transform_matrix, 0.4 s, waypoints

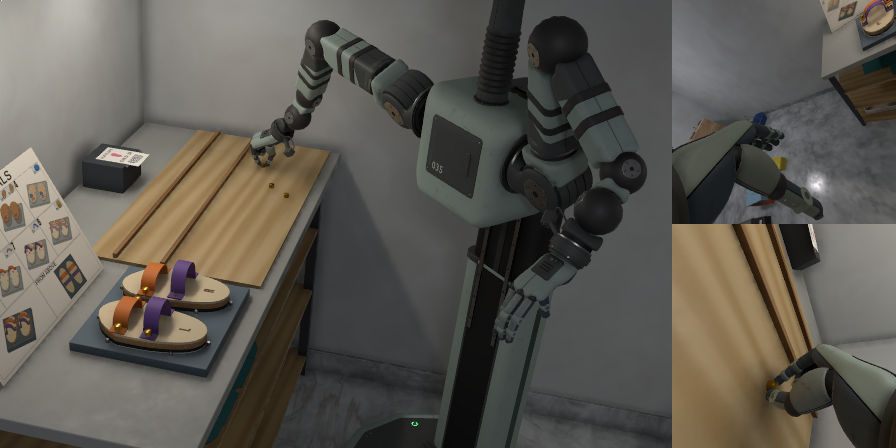R 110 -749 22, -23 -24 -94, 71 -71 1, 2, tips 13 28 104, 13 49 106, 6 37 59, -9 34 52. L 327 415 297, -1 -1 -100, -100 -1 1, 81, tips 13 10 103, 18 -89 104, 3 -90 105, -11 -90 102. Base. Camera 1247 1149 1051, -52 -71 -48, -83 55 9
right matrix: 0.667 0.708 -0.233 0.110 0.665 -0.706 -0.243 -0.749 -0.337 0.008 -0.942 0.022; gripper: 0.002; thumb: 0.013 0.028 0.104; index: 0.013 0.049 0.106; middle: 0.006 0.037 0.059; ring: -0.009 0.034 0.052
left matrix: 0.010 -1.000 -0.007 0.327 -1.000 -0.010 -0.010 0.415 0.010 0.007 -1.000 0.297; gripper: 0.081; thumb: 0.013 0.010 0.103; index: 0.018 -0.089 0.104; middle: 0.003 -0.090 0.105; ring: -0.011 -0.090 0.102
base: 0.000 0.000 0.000

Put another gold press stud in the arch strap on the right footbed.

right matrix: 0.667 0.708 -0.234 0.134 0.665 -0.706 -0.242 -0.724 -0.336 0.006 -0.942 0.057; gripper: 0.000; thumb: 0.014 0.039 0.101; index: 0.015 0.037 0.102; middle: 0.006 0.037 0.055; ring: -0.009 0.034 0.049
left matrix: 0.010 -1.000 -0.007 0.327 -1.000 -0.010 -0.009 0.414 0.009 0.007 -1.000 0.297
